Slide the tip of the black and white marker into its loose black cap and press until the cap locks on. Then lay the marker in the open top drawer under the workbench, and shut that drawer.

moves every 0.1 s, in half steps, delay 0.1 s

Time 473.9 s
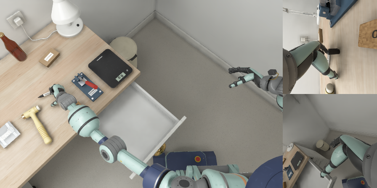C569 R607731361414550503528543586096t515488623i523606624m506606625r490540566e696750304 L382790358430571492511500401054t515500625i515407625m506456574r490460566e474746278

Lt500491500i500510500
Lt500490500i500511500
Lt500490500i500511500
Lt500491500i500511500
Lt500491500i500511500
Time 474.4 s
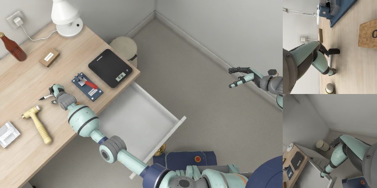C569 R607731361414550503528543586096t515488623i523606624m506606625r490540566e696750304 L382790358430571492511500401030t515485625i515423626m506456574r490460566e474746278

Lt500491500i500505500
Lt500499500
Lt500496499i500507499m500500499r500500499
Lt501492498i501512498m500500497r500500497
Lt501489497i501514497m500500497
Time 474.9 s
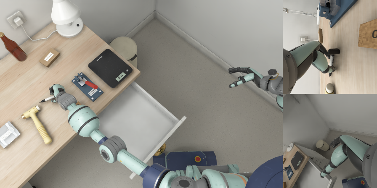C569 R607731361414550503528543586096t515488623i523606624m506606625r490540566e696750304 L382790358430571492511500401017t515477624i515433625m506456573r490460566e474746278

Lt501490498m500500497r500500497
Lt499503501i499492501m500500502r500500502
Lt499505502i499489502m500500502
Lt499506502i499489502
Lt500502501i500496501m500500502
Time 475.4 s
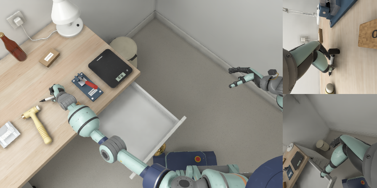C569 R607731361414550503528543586096t515488623i523606624m506606625r490540566e696750304 L382790358430571492511500401013t515473624i515434625m506456573r490460565e474746278

Li499500500
Li500502500
hold
Li500501500
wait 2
L509498492500498500500
L514498496500496500500
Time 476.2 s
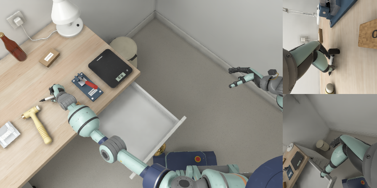C569 R607731361414550503528543586096t515488623i523606624m506606625r490540566e696750304 L382790358430571492511500401015t515474625i515432626m506457574r490460566e474746278

L517496498500494500500
L514498498
L509500495
hold
L509496489
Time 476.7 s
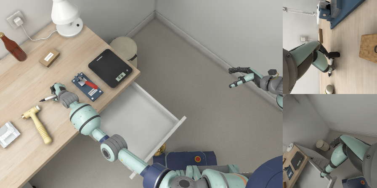C569 R607731361414550503528543586096t515488623i523606624m506606625r490540566e696750304 L383790360430571490514500401014t515474625i515433625m506457574r490460566e475746280

L506496489
hold
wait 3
Lt500498500i500501500
Lt500495500i500504500
Lt500494500i500505500
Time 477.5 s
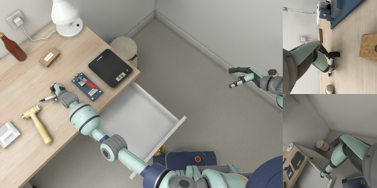C569 R607731361414550503528543586096t515488623i523606624m506606625r490540566e696750304 L383790360430571490514500401014t515474625i515432626m506457574r490460566e475746280

Lt500494500i500506500
Lt500494500i501506500
Lt500494500i501506500
Lt500494500i501506500
Lt500496498i500505498m500500499
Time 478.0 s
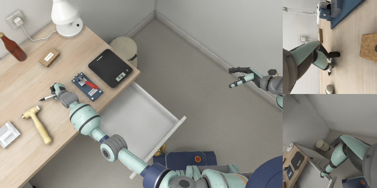C569 R607731361414550503528543586096t515488623i523606624m506606625r490540566e696750304 L383790360430571490514500401003t515466625i516439626m506457574r490460566e475746280

Lt501492496i501509496m500500497r500500498
Lt501491496r500500497
Lt501494498i501504499m500500497
Lm500500497r500500497
Lm500500497r500500497
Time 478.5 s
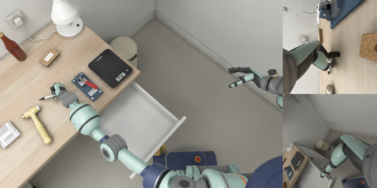C569 R607731361414550503528543586096t515488623i523606624m506606625r490540566e696750304 L383790360430571490514499401002t515466624i516441625m506456572r490460563e475746280

Lm500500497
hold
Lm500500498r500499499
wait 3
L509496489
L507492491
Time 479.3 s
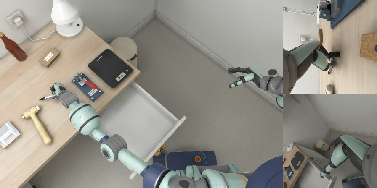C569 R607731361414550503528543586096t515488623i523606624m506606625r490540566e696750304 L383790360430571490514500401002t515466624i516440626m506456567r490459560e475746280

L506486489
L506480489
L506482489
hold
hold
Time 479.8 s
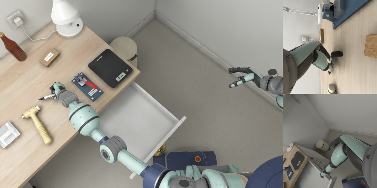C569 R607731361414550503528543586096t515488623i523606624m506606625r490540566e696750304 L383787360430571490514500401002t515466624i516440626m506456567r490459560e474746278

L506498492500498500500
hold
hold
R498500496i501498501 L507494491
R493504492492508501500t500503501i500493501m500496500 L507482491
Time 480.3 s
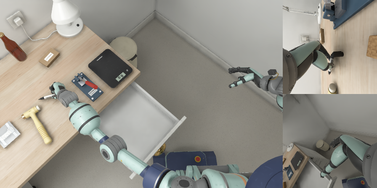C569 R607731361414550503528543586096t515488623i523606624m506606625r490540566e696750304 L383787360430571489515499401002t515466624i516440626m506456567r490459560e474746279

R483510489479516501500t500507501i500490501m500493500 L506468489
R471514485466524504500t500510501i500489500m500490500 L511452486502498497500
R462520480458530505500t500511501i500490500m500489500 L523446480502494491500
R459524478452532506500t500510500i500490500m500489500e446492529 L545454469501490486500
R458524479451534504500t500511500i500489500m500489500e461472530 L564466459503486480500t502493498i501507498
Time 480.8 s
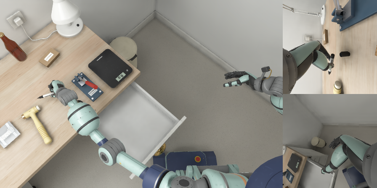C569 R602734359413549506539561568081t515498624i523592625m506596625r490540566e688750308 L386778358432572489516500401002t515466624i516440626m506456567r490459560e473747275

R456526478448536505500t500511500i500489500m500489500e475456531 L577476451504482475500t502491498i501508498m500500498r500499499
R456524478448538505500t500511500i500489500m500489500e479450529 L578480450503480474500t502490497i501509497r500499498
R458526479447538506500t500511500i500495500m500489500e476462524 L580484451502480471500t501489497i501510497m500500497r500499497
R456524478447538506500t500510500i500495500m500495500e470466522 L581484452501480470500t501488496i501511496m500499498
R456528478447536506500t500503500i500497500m500495500e461486517 L583488453502480468500m500499498
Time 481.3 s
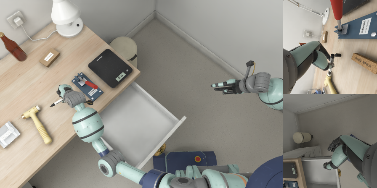C569 R590741354413549512550585518048t515514625i523576626m506578625r490540566e681740315 L405771348450585482530498405002t516465624i516441625m507456565r490458558e472756264

R456524478448536505500t500503500m500496500 L583488456500480467500
R456526478448536505500i500498500m500497500e450512509 L585490457500480464500
R456526478448536505500t501511498i500494499m500495499r500500498e461502507 L582492461499480463500
R456526478448538505500t500501500i501500500m501500500r501500500e463508504 L585498463497480462500
R456524478449538506500i500501500r500500501 L586500469497480462500
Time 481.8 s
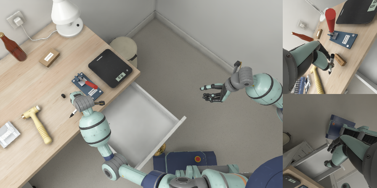C569 R578749349416551516542582460035t515522624i523571625m506572625r490540566e672739319 L428769336480595477544488411002t516465624i516441625m507455563r490457556e476763262

R458524479451534507500m500502500r500500501 L584504475495480461500
R461522482454532507500e470514499 L579506481494480462500e519506528
R459524480452534506500e476510499 L581514485493482461500e485486490
R458524479451536504500 L583520489491482460500e459470468
R456524478449536506500 L585526496487480459500e465468477
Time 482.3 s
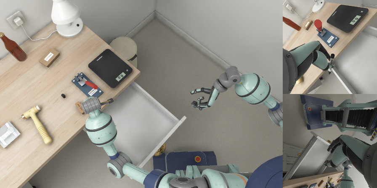C569 R567756345418555519518555418037t515521625i523572625m506573625r490540566e664744318 L451770331516595473551469420002t516465624i516441625m507455563r490457556e479766262

R455526477448536507500 L586532504484482459500e483476502
R455526480448536507500 L587534513483484464500e495484519
R457526481448536505500 L589534520481486469500e499484530
R458526479448536505500 L587532523481488475500e499482537
R456524478449538506500 L585526524481488479500e501478544
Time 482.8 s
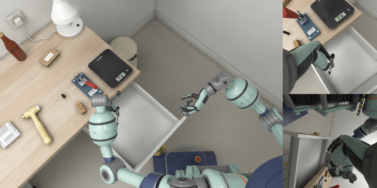C569 R555764340422560518485510402037t515521625i523572625m506573625r490540566e658755313 L474778333549580465548442435002t516465624i516441625m507455563r490457556e473761258

R456526478448538507500 L588524521480488484500e506478551
R458524479448536507500 L589520522479490488500e511476557
R458526479449536506500 L591518521479492491500e514476562
R455526480448538505500 L590514518479494494500e517478565
R455526480449538506500 L580508515482494496500e520480562
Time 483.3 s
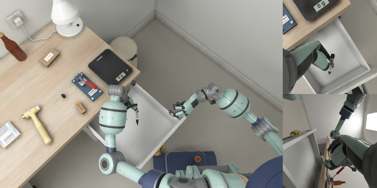C569 R544771335424563514455463419037t515521625i523572625m506573625r490540566e653768305 L498784339562565455545424452002t516465624i516441625m507455563r490457556e473755266

R456526478449536506500 L568504511486494499500e521480557
R455526480451534507500 L553502507490496500500e520484549
R454528481455534505500 L539500503493498499500e520492542
R457530486469524504500 L520500501e520498533
R462526493485512503500e465502493 Lt501492498i501507498
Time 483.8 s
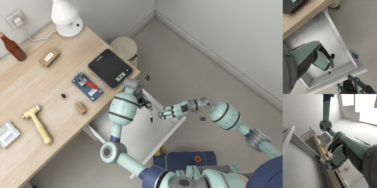C569 R532779331424565509437432462037t515521625i523572625m506573625r490540566e649779293 L515785342564558449545418464002t516465624i516441625m507455563r490457556e474750275

R476520499e475490506 L502498497t500495499i500504499m500500501
R490508500e483490509 L501498496500500500500m500501502r500500501
R500500497501500498500e488494506 Lm500501503r500501502
Li501505498
hold
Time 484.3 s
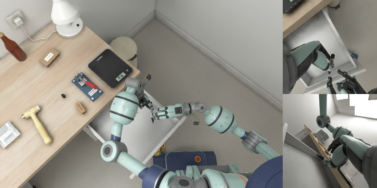C569 R526783331424564508436429470037t515521625i523572625m506573625r490540566e645779292 L516785342564557449545418465002t515466625i516441626m507456565r490458557e475750276

hold
hold
hold
R502496494
hold
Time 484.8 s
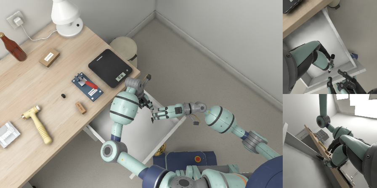C569 R526783331424565508436429470037t515521625i523572625m506573625r490540566e645779292 L516785342564557449545418465002t515466625i516441625m507456566r490458558e475750276

R501496496
hold
hold
R492506501506502502500e487492507
R485516503510504503500e484490510
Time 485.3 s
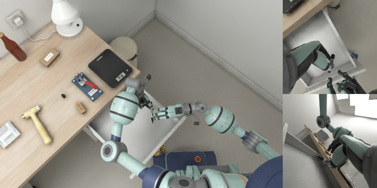C569 R526783331424564509436429470037t515521625i523572625m506573625r490540566e645779292 L516785342564557449545418465002t515466625i516441625m507456566r490458558e475750276

R481522505510504503500e481488511
R481520505509502502500t500503500i500498500m500499500e478486511
R482516504t500506500i500495500m500496500e474488510
R483512502t500506500e472490506
Rt500506500i500495500m500496500e479492504
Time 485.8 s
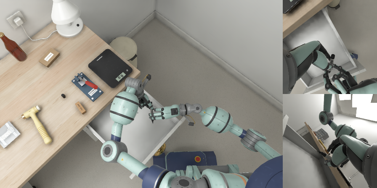C569 R521788333423562514437430466030t515525625i523569625m506571625r490540566e643777294 L516786342564557449545418465002t515466625i516441625m507456566r490458558e475750276

R497500498t500505500i500495500m500496500 L500498497
Rt500505500i500495500m500496500
Rt500505500i500495500m500496501
Rt500505500i500495500m500496500
Rt500505500i500495500m500495500
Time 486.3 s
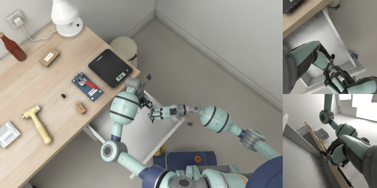C569 R520789333423562514437430466016t515532625i523562625m506565626r490540566e642777295 L516786342564557449545418465002t515466625i516441625m507456566r490458558e475750276

Rt500503500i500494500m500495500
Rt500500499i500500499m500495500
Ri500500499m500495500 Lt502494498i500504499m500500501r500500501
Rm500495500
Rt500508499i500496500m500498499
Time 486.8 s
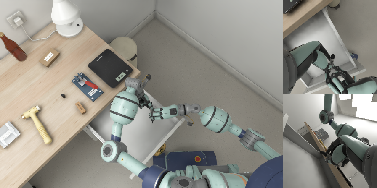C569 R520789333423562514437430466012t515532625i524560625m506558626r490540566e642777295 L516786342564557449545418465002t515465624i516440625m507456566r490458559e475750276

Rt501516496i499492498m500496497r500500497
Rt502522493i498489497m499493495
Rt502522492i498489496m499491495r500500497
Rr500500497
Ri498489496m500491496
Rr500500497
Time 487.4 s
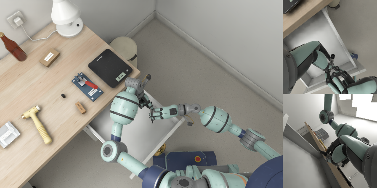C569 R520789333423562514437430466009t515534625i524558626m506558625r490540562e642777295 L516786342564557449545418465002t516465624i516440625m507456567r490458559e475750276

Rr500500497
hold
Rr500501497
hold
Lt501496499i501504499
Rr500501499 Lt500499500i500501500
Lt500501500i500499500
hold
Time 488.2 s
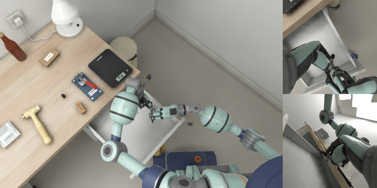C569 R520789333423562514437430466009t515534625i524558626m506558625r490542556e642777295 L516786342564557449545418465003t515466625i516440626m507456567r490458559e475750276

Li500499500
Lt501501500i500498500
Lt500503500i499497500
Lt500508500i499493500m500500502r500501502
Lt500508500i500492500r500501504
Li500494500m500500502r500501505
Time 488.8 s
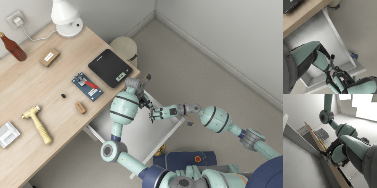C569 R520789333423562514437430466009t515535625i524558626m506558625r490542556e642777295 L516786342564557449545418465012t515472625i515434625m507456568r490459560e475750276

Lt500503500m500500502
Lm500500502r500500503
Ri497488496r500501500 Lm500500502
Lm499500502
L498496499m499500502
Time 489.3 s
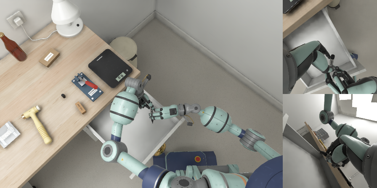C569 R520789333423562514437430466009t515534625i524558626m506558625r490543556e642777295 L516786342564557449545418465018t515476625i515430625m507456571r490459566e475750276

L489488507m500500502e512488527
L479478517m500500502e507470533
L469470529m500500502e508458545
L465466538e513452551
L471472533e517458549
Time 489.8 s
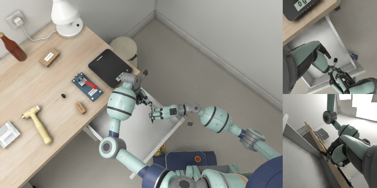C569 R520789333423562514437430466008t515534625i523558626m506558625r490543556e642776295 L512782346564557449545418465018t515476625i515430625m506456574r490459566e474744279

L480478525e518466542
L490488510
R501496496 L497494500
hold
hold
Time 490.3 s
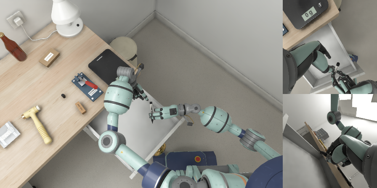C569 R520789333423562514437430466008t515534625i523558626m506558625r490543556e642777295 L507777352564557449545418465018t515476625i515430625m506456574r490459566e474737284

hold
Lt500504501i500495501m500500504
Lt500515502i500483502m499495523
Lt500526501i503476501m498472544
Lt500528498i505475498m498448544
Lt500522496i508481497m501445526
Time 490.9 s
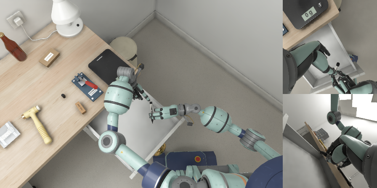C569 R520789333423562514437430466008t515534625i523558626m506558625r490543556e642777295 L507777352564557449545418465055t515496627i517409627m504443610r490459566e474737284

Lt500512497m502466507
Lm502483500
hold
hold
R502494504496502502500 L482508484512498502500t500498501i500502501m500502500
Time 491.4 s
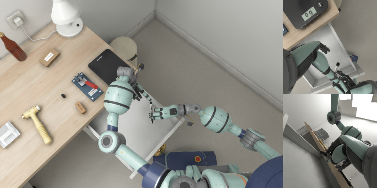C569 R520789333423562514437430466008t515534625i523558626m506558625r490543556e642777295 L507777352564557449545418465096t515512623i524395624m506394625r490459566e474737284

R503490510490506503500e491490508 L461518469526494500500t500495501i500505501m500507500
R502486514485508503500t503520493i498487495e493484515 L432522451540490501500t500492501i500508501m500510500
R501484518483508505500e492482519 L412518440550488504500t500490501i500509500m500511500
R501482524478508505500e489482517 L399502438554488509500t500489501i500510500m500511500
R504478531474510507500e488482516 L394484441552486515500t500491500i500510500m500511500
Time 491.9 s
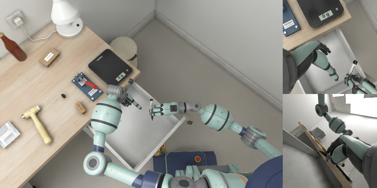C569 R520787337422561511438425478008t515534625i524558626m506558625r490543556e642774297 L492782343565571473550434445083t515504624i524405626m506406625r490459566e461734262

R504476534473512509500e487482513 L389466453545486523500i500510500m500511500
R504478537470514509500e486484512 L387456469537488527500t500498498i500511500m500511500
R504476537467514510500e486484512 L386454486529492531500t500496500i500511500m500511500
R503476538467514510500e484482513 L383458499522494533500t500492500i500511500m500505500
R503476538470512509500e484482513 L380464512515496532500t500490500i500505500m500505500
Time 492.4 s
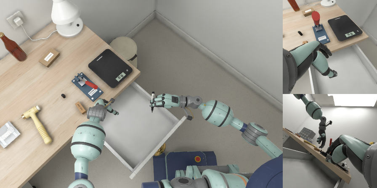C569 R520782346418557504443418504008t515534625i524558626m506558625r490543556e642771301 L466775337550587505566466433059t515495624i524420626m506421625r490459566e454706234

R503478535470512509500e483482512 L384472520510498533500t500489500i500504500m500504500
R502478532473512509500e483482512 L386480527505500532500t500499500m500501500
R503480528474512507500e484482510 L385486532502502532500t500496499i500505499m500503499r500500499
R504482524478510505500e485484509 L385494536500504533500t500499500i500501500m500501500r500501500
R504484521483508505500e484486508 L386502540500506533500t500495500
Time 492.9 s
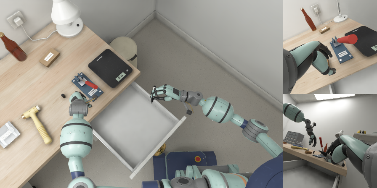C569 R521776356413550498453419535008t515534625i524558626m506558625r490543556e642767304 L430768345520597513573494431041t515484624i524429625m506427625r490459565e454709236

R503488512489506504500e481490508 L388510544498506532500t500499500i500499500r500500501
R502492507492504504500e483490505 L391514544498506529500t500491499i500503499m500504499r500499499
R500494503e483490505 L406524538496506525500t500499500i500499500m501500500r500499500
Re483492502 L427536531495506522500t500498500i500499500m500501500
R501498496500500500500 L461544517499504514500t500501501m500498501
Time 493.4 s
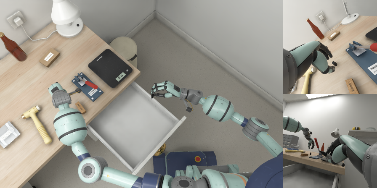C569 R521774359412547498456421543008t515534625i524558626m506558625r490543556e642765305 L401772356497599510568509427034t515478624i524429625m506429625r490459565e458727256

L488540506i500499500m500499500
R502496494t504520493m499492497 L502526497500500503500r500501500
L507510495
hold
hold
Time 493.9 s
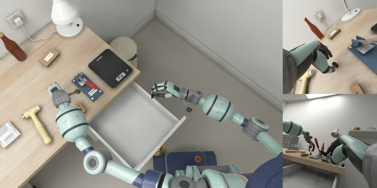C569 R521774359412547497457421543009t515534625i524558626m506558625r490543556e642765305 L397779358492599509567512426036t515479625i524428625m507428625r490460566e461732264

L502510497
L501520498
L504526498
L505526497t500497499i500501500m500501500
L503524492t500494499i500504500m500505500
